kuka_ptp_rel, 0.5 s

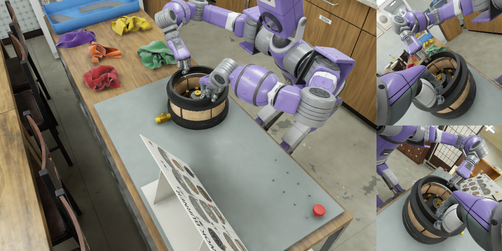R joints 129 71 -74 108 125 -83 -50, 441 -229 153, 0 0 -100, 0 100 0, 4, tips 15 38 124, 23 56 125, 6 57 125, -10 44 55. L joints 150 38 -99 111 123 -54 -24, 441 -7 154, 0 0 -100, 1 100 0, 4, tips 14 -38 123, 23 -57 125, 7 -56 125, -10 -43 56. Torso joints 259. Base. Camera 946 756 967, -31 -61 -73, -87 50 -4

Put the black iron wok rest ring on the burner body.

R: PTP_REL {A1 -1.61, A2 0.51, A3 -0.36, A4 0.73, A5 -0.81, A6 1.43, A7 -0.89}
R: GRIP(0.0)
L: PTP_REL {A1 -1.25, A2 0.15, A3 -0.61, A4 0.53, A5 -1.40, A6 1.05, A7 -0.05}
L: GRIP(0.0)
